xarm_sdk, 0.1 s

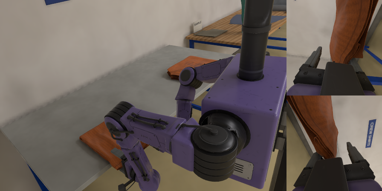R 507 -79 820, 98 -18 -4, 4 -1 100, 80. L 543 122 820, 98 -18 -4, -4 0 -100, 79. Base. Camera -44 611 1557, 53 -68 -50, -83 -55 -13
right.set_servo_cartesian([506.9, -79.1, 820.3, 92.2, 0.0, 79.5])
right.set_gripper_position(724)
left.set_servo_cartesian([542.8, 121.6, 819.7, -92.3, -0.2, -100.6])
left.set_gripper_position(719)
base.move(0.0, 0.0, 0.0)

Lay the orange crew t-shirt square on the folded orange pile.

right.set_servo_cartesian([506.1, -79.6, 825.1, 92.1, 0.0, 79.5])
left.set_servo_cartesian([541.9, 121.7, 823.9, -92.1, -0.2, -100.6])
